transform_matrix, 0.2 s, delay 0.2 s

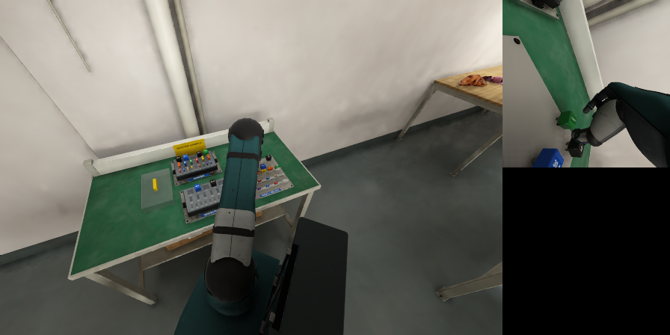R 245 -681 868, -26 -47 -84, 71 -68 16, 23, tips 15 21 124, 15 73 126, 7 43 74. Base. Head -68 46. Camera -30 98 1618, 26 -64 -72, -93 -38 0
matrix: 0.652 0.714 -0.256 0.245 0.561 -0.681 -0.470 -0.681 -0.510 0.163 -0.844 0.868; gripper: 0.023; thumb: 0.015 0.021 0.124; index: 0.015 0.073 0.126; middle: 0.007 0.043 0.074
base: 0.000 0.000 0.000
head: -1.184 0.804

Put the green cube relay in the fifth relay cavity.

matrix: 0.401 0.849 -0.346 0.246 0.617 -0.529 -0.583 -0.680 -0.678 0.020 -0.735 0.869; index: 0.015 0.072 0.125; middle: 0.007 0.044 0.074
head: -1.182 0.804
